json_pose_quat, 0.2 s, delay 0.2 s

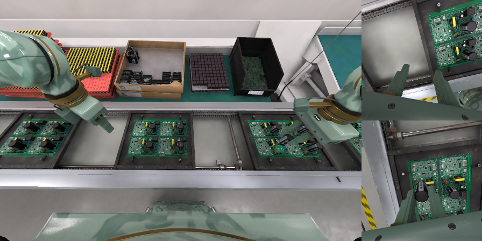R 372 -344 148, -4 8 -100, 99 10 -3, 24. L 402 244 174, 0 -1 -100, -47 -88 0, 46. Base. Head 0 57. Camera 211 0 497, 54 0 -84, 0 -100 0
{"right": {"position": [0.372, -0.344, 0.148], "rotation": [0.042, -0.672, -0.740, -0.017], "gripper": 0.024}, "left": {"position": [0.402, 0.244, 0.174], "rotation": [0.002, 0.970, -0.244, 0.002], "gripper": 0.046}, "base": [0.000, 0.000, 0.000], "head": [0.002, 0.999]}

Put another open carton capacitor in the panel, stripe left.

{"right": {"position": [0.367, -0.378, 0.107], "rotation": [0.000, -0.661, -0.751, 0.003], "gripper": 0.000}, "left": {"position": [0.402, 0.243, 0.173], "rotation": [0.002, 0.970, -0.244, 0.001]}}
